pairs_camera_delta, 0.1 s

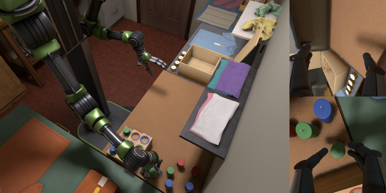R 42 382 1007, 14 71 69, -76 53 -39, 50, tips 0 -34 146, 12 33 147, -12 33 147. L 82 -165 1245, 72 66 18, -46 27 84, 126, tips 0 75 145, 12 -75 147, -12 -74 147. Base. Camera 1909, -1 -59 -81

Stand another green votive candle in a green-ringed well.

R: position x=+1 y=+5 z=+7 grip=+1 thumb thumb_x=+0 thumb_y=+0 thumb_z=+0 index index_x=+0 index_y=+0 index_z=+0 middle middle_x=+0 middle_y=+0 middle_z=+0 | L: rotation rx=-0.1 ry=+0.1 rz=+0.0 thumb thumb_x=+0 thumb_y=+0 thumb_z=+0 index index_x=+0 index_y=+0 index_z=+0 middle middle_x=+0 middle_y=+0 middle_z=-1
